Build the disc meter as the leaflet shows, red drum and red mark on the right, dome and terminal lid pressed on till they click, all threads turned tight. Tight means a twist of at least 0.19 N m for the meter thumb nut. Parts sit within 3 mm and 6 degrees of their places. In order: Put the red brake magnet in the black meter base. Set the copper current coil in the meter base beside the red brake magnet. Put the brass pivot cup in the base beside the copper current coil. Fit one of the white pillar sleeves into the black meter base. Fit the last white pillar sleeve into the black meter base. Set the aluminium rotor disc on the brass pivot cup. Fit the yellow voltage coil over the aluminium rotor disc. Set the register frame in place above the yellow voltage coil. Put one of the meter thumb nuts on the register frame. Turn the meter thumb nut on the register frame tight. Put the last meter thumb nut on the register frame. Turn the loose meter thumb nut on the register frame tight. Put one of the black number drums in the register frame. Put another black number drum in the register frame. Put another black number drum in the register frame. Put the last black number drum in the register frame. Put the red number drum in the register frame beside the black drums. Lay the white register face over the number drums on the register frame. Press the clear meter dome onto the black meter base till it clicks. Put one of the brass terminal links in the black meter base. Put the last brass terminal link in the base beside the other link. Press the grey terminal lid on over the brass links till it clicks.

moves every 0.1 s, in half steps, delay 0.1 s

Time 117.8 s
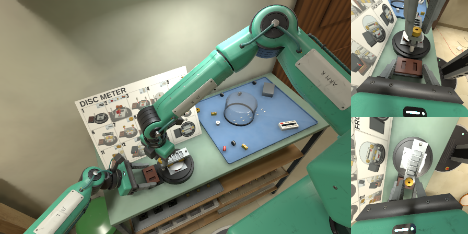C550 R473667340499600499582500442029e551568368 L462685335575557534542500409072e401619233

R503500500501396502500
R503498500501394502500
R503498500500394500500
R503498500500394500500
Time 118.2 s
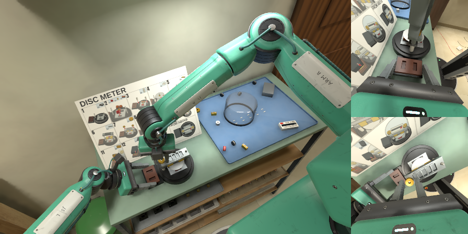C550 R473667340499600500599501516029e552575373 L462685335575557534542500409072e402619233

R503500497500394500500
R503498497498394501500
R503498500498394501500
R503500500501396502500
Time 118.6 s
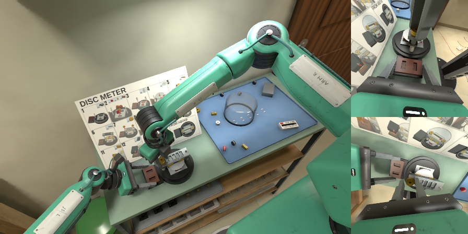C550 R473667340499600499558501582029e554582377 L462685335575557534542500409072e402619233

R502498499501394502500e501520507
R503498497500394500500
R503498500500394500500
R503500500500394500500
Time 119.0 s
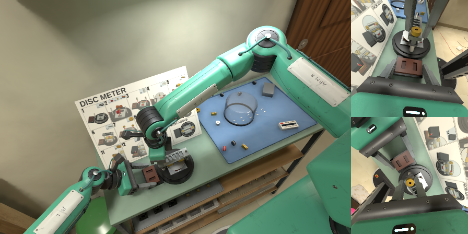C550 R473667340499600500483500599029e554586379 L462685335575557534542500409072e401619233

R503498500498394501500
R502498499498394501500
R503498497500394500500e497518503
R503498500500396500500
